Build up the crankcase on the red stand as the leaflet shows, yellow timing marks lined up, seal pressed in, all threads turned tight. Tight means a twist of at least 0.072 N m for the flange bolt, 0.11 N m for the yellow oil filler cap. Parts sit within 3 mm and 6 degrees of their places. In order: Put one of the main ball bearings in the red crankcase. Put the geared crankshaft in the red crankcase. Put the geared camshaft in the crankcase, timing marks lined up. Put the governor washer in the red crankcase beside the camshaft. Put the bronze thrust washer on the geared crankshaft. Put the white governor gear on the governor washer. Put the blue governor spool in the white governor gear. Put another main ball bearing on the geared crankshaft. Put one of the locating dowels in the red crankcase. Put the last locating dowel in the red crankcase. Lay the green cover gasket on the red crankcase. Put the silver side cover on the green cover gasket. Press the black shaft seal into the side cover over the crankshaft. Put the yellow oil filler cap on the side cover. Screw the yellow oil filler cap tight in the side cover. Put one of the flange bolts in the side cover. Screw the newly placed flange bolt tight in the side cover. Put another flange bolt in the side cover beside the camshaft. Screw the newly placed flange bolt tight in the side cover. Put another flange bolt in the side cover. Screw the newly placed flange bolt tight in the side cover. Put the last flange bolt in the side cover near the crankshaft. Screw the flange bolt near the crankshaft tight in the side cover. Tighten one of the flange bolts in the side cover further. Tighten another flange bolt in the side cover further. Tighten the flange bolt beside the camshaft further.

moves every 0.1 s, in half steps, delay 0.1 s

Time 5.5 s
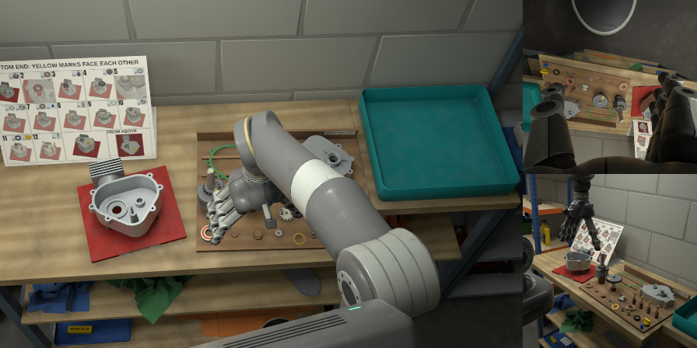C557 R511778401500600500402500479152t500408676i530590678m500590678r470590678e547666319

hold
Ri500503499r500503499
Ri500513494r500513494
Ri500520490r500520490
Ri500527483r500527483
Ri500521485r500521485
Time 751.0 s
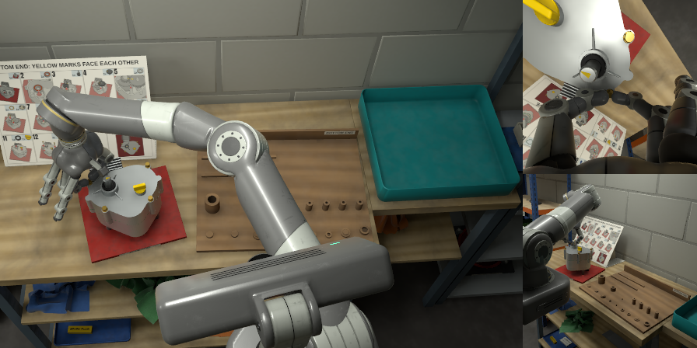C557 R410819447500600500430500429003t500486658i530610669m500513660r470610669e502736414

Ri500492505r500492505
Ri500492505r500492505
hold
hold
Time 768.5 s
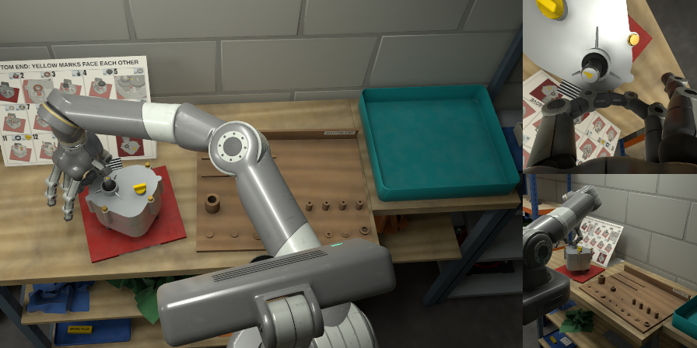C557 R410820447500600500430500428000t500492653i530595676m500506657r470594676e502737414

R501516502500542500500e499508504
R501518504501538498500
R501518504499524498500
hold
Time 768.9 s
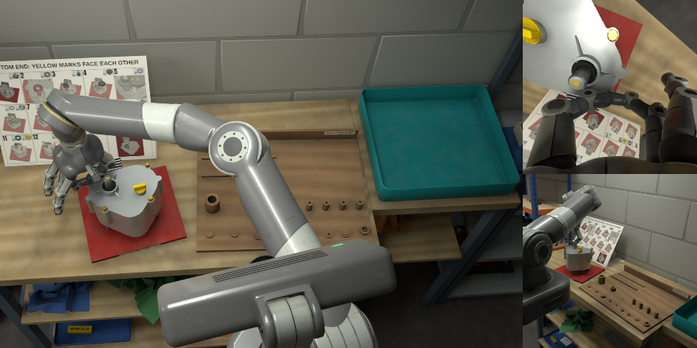C557 R410820446500600500414500449000t500492653i530595676m500507657r470594676e502737414

hold
R501508504m500478487
R501500504500496500500t500506498i500508496m500485492r500508497
R501498504500492500500t500497501i500520489m500498498r500516491
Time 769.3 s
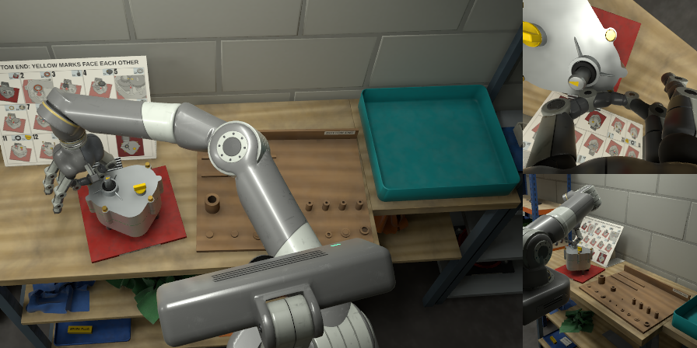C557 R410819447499600500414500448000t500491654i530596675m500507658r470597675e503736414

R501498502500492500500t500491503i500522487m500508501r500522487
R500498500t500491503i500519487m500509501
Ri500513490r500513490
Rm500505501r500509493
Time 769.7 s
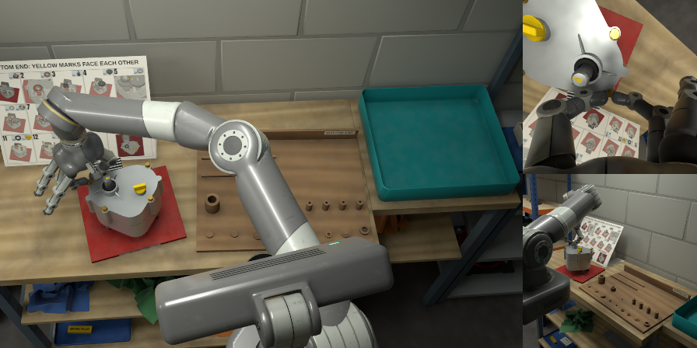C557 R410819447499600500416500445009t500483657i530622660m500515659r470619662e503736414

Rm500502501
R500500500500492500500
R500502500500458500500
R500504500501422498500
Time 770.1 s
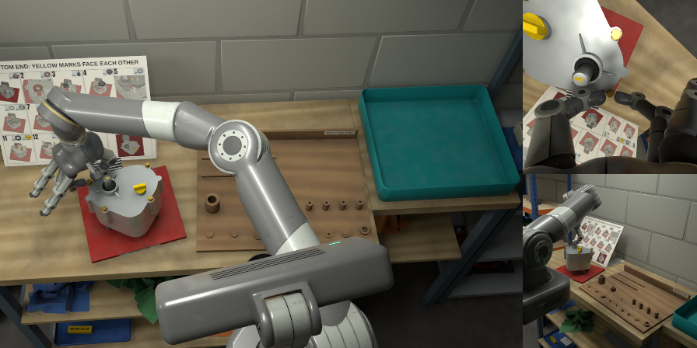C557 R410819447499600500425500434012t500482658i530625657m500517660r470625657e502736414

R500504500501406498500e498506499
R501502498500404500500
R502502501500430500500
R502500501500470500500
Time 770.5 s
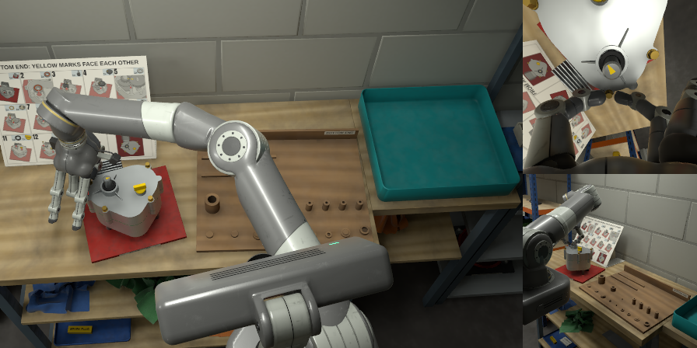C557 R410820447500600500481500402013t500481658i530625657m500517660r470625657e502736414

hold
hold
R500500500t500501500m500499499
Rt500505500m500495499
Rm500495500
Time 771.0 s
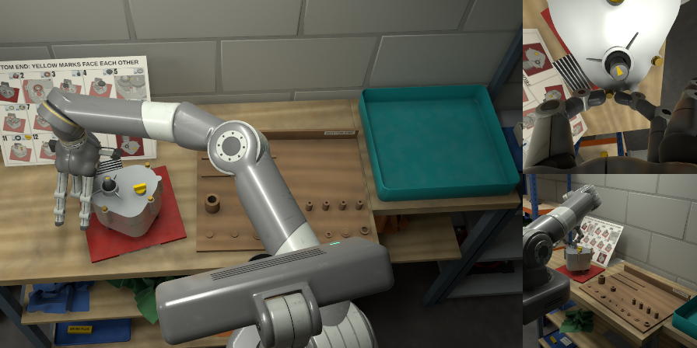C557 R410820447500600500483500401010t500483658i530625657m500516660r470625657e502736414

Rt500504500m500495500
Rt500499500m500495500
Rt500499500m500499500
R500502500t500506496i500498502m500491494r500497502
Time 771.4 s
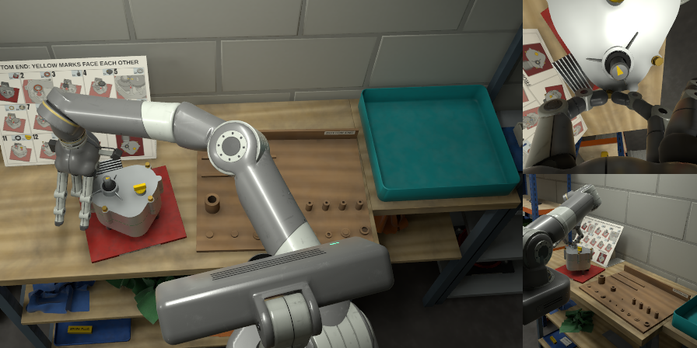C557 R410820447500600500483500401004t500484658i530625657m500512660r470625657e502736414

Rt500506497i500495504m500493495r500495504
Ri500495504m500493496r500493506
Ri500496503m500492496r500494505
Rt500506497i500494505m500491495r500493505
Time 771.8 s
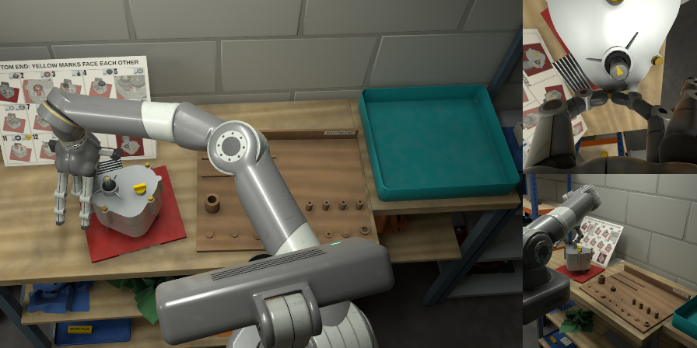C557 R410820447500600500483500401004t500485658i530619661m500512660r470618663e502736414

Ri500493505
Rt500506497m500490495r500496503
Rt500506497m500489495r500497502
Rt500507496i500497502m500489494r500497502
Ri500497502m500488494r500497502
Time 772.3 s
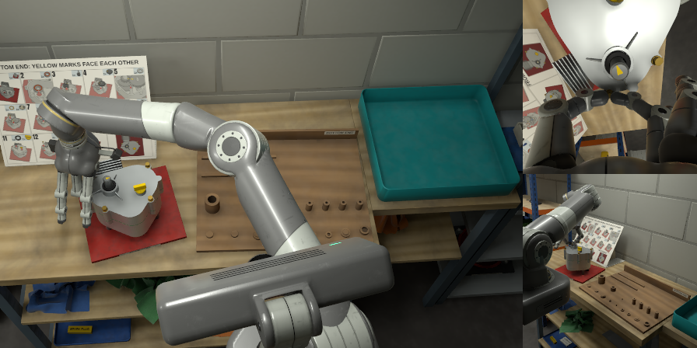C557 R410820447500600500483500401002t500486658i530611667m500511659r470611667e502736414

Rt500508496i500497502m500487493r500497502
Rt500508495i500497502
R500510500500502500500t500509495i500497502m500486492r500497502
R500520500500506500500
R500524500500516500500t500510494i500497502m500484491r500497502
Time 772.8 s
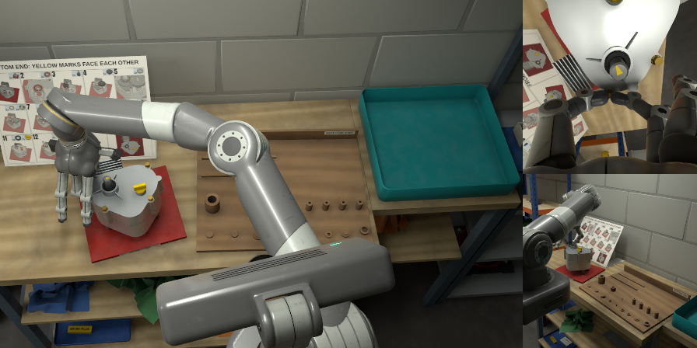C557 R410820447499600500481500402002t500486657i530608670m500511659r470607670e502736414

R500522500498530499500
R500520500499540498500i500497501m500483491r500498501e499516504
R500518500499542498500t500511495i500497501r500498501
R502516501498542499500t500511495i500498501m500483491r500497501
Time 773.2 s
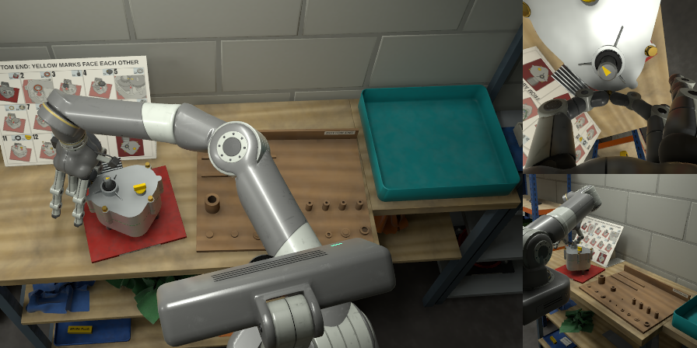C557 R410821447500600500456500410000t500487656i530604672m500509657r470604671e502737414

R501516502498542499500i500498501m500483491r500497501
R501514502500544500500m500484492r500498501
R501514502500544500500t500509495m500485492
R502514501500542500500m500485493
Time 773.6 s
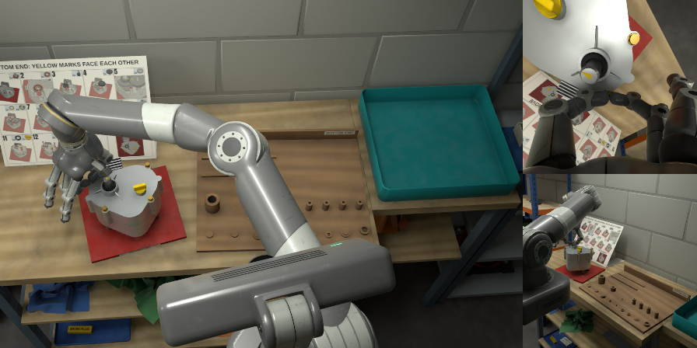C557 R410821447499600500430499429000t500487657i530602673m500510657r470602673e502737414

R502514501501542498500i500501500r500501500
R500514500501532498500t500508496e495512503
Rt500507498i500502499m500488495r500502499
R501512502498504499500t500505498i500503499m500490496r500503498
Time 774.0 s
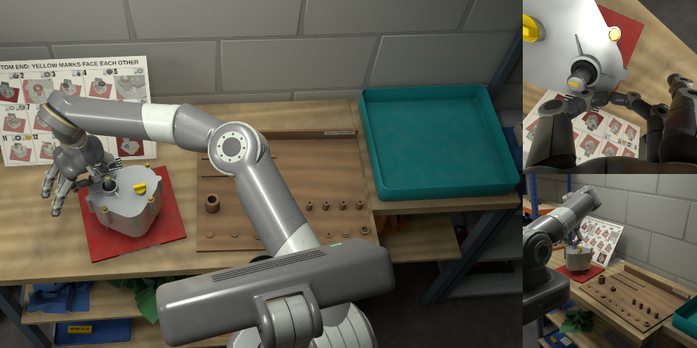C557 R410821446500600501416500446000t500488655i530603672m500509658r470603672e502737414

Rt500503500i500504497m500494498r500504497
Rt500501501i500505497m500496499r500506497
R498506506i500506496m500498500r500506496
R498496508500498500500t500500501m500500501r500504497
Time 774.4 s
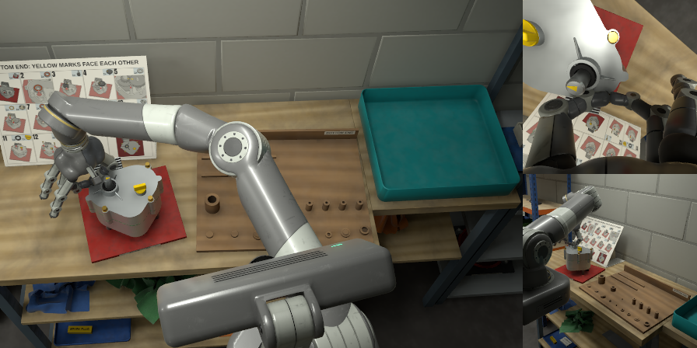C557 R410822446500600500416500446000t500487655i530609669m500509658r470610669e503737415

R498486508500496500500t500496501i500506496m500504501r500505497
R498484506500494500500t500495501i500506496m500505501r500506496
R499484504500492500500i500506496m500504500r500505496
Ri500505496m500502500r500504496
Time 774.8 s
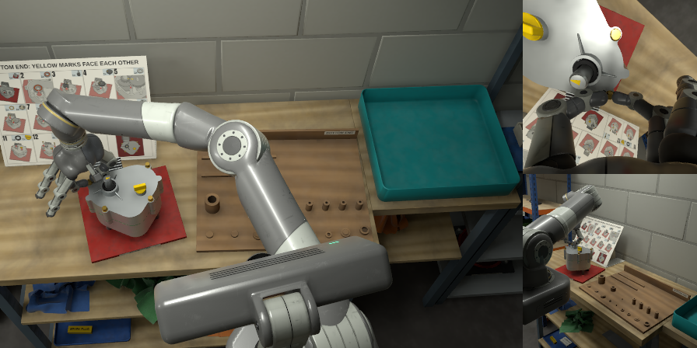C557 R410819447500600500418500442008t500483657i530616664m500514659r470615664e502736414

Ri500505496m500502500r500505496
Rt500499501i500505496r500506495
Rt500499501i500505496r500505496
R501500498500496500500r500504497
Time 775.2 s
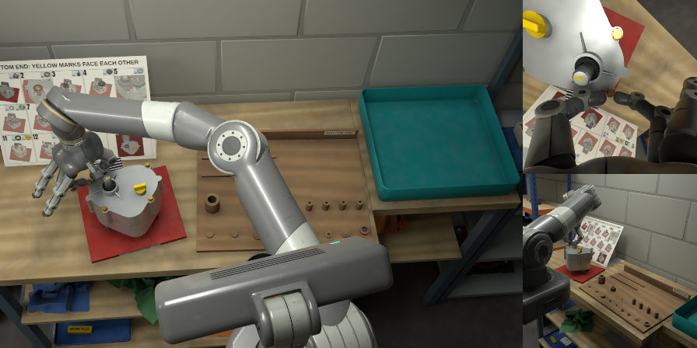C557 R410819447500600500419500442011t500482657i530623659m500516659r470622659e502736414

R500500500500472500500i500502498
R500502500500448500500t500499500i500501499r500501499
R500502500500438500500
R500504500500440500500i500502498e501508502
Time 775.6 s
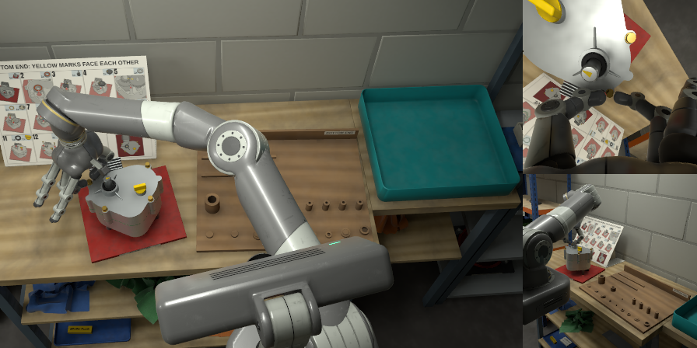C557 R410820447500600500442500419012t500481658i530623659m500516659r470624657e502736414

R500502500500464500500
hold
hold
Ri500503497
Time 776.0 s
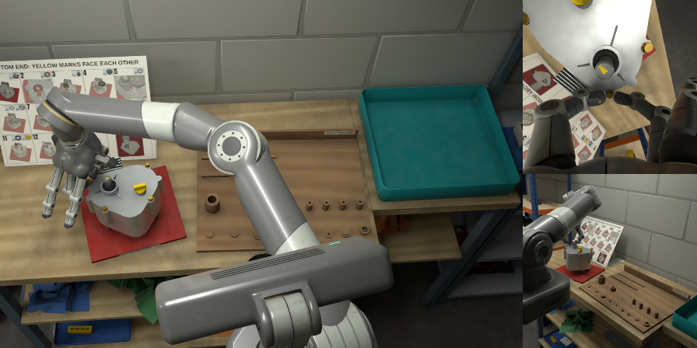C557 R410820447500600500456500410012t500481658i530623659m500516659r470624657e502737414

R500500500500500500500t500504500i500502498m500497500
Rt500505500m500496500
hold
Rt500504500m500496500
Rt500499500m500496500
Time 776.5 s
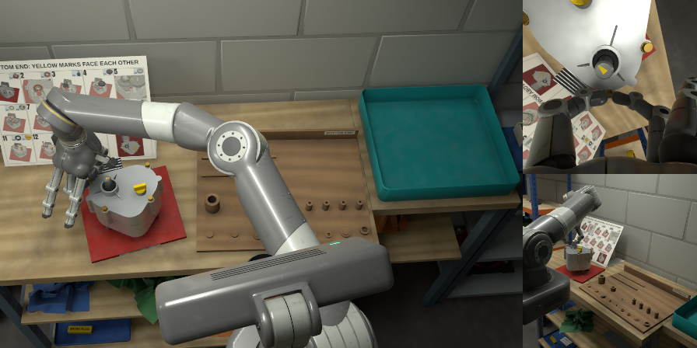C557 R410820447500600500456500410004t500485658i530622660m500513660r470624657e502737414

Rt500501499m500496499
Rt500508495i500499500m500487492r500495504
Rt500514491i500496503m500480486r500493506
Rt500516490i500493505m500476483r500492506
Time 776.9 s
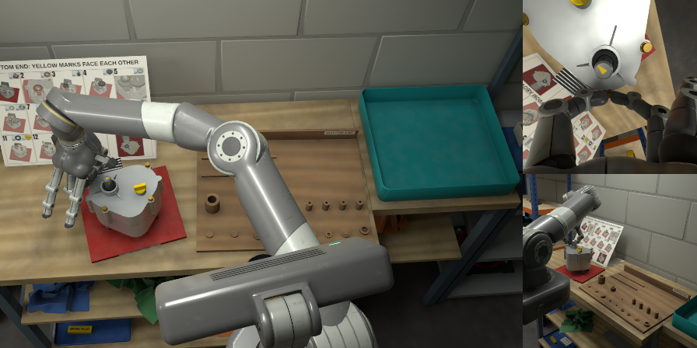C557 R410819447500600500456500410000t500487657i530617664m500507657r470620660e502736414

R501504498t500515491i500494504m500480487r500492506
Rt500513493i500497502m500482489r500492506
Ri500499500r500492505
Rt500511495m500482489r500492505
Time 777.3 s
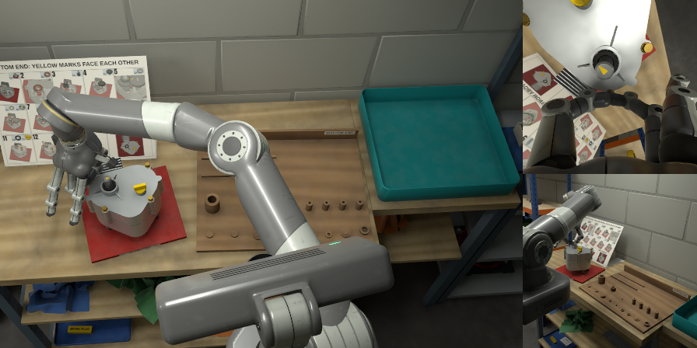C557 R410820447500600500456500410000t500491654i530606672m500505656r470611668e502737414

Rm500481489r500492505
Rt500511495r500492505
Ri500505497r500492504
Rm500481488r500492504
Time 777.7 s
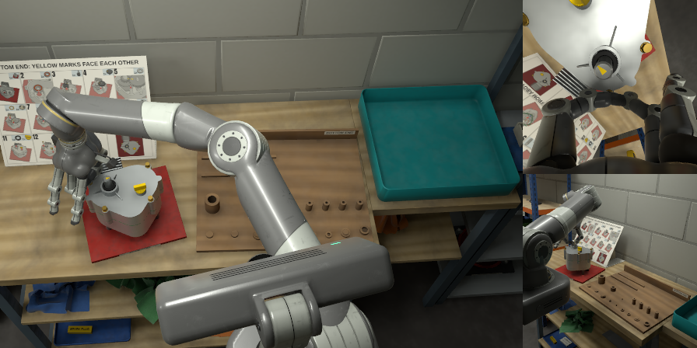C557 R410820447500600500456500410000t500492654i530603673m500505657r470601673e502737414

Rt500512494m500480487r500494503
R500506500500502500500
R500516500500506500500t500511495
R500522500500514500500
